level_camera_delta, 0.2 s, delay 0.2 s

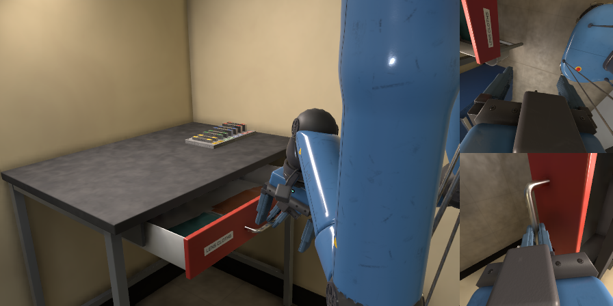R 111 502 989, -45 82 36, -64 -57 51, 12. L 95 377 698, -22 96 17, 75 28 -60, 94. Base. Camera 1210, -1 29 96, 100 3 0

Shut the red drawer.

R465500529500500501495 L500500501500500500500 B500500500
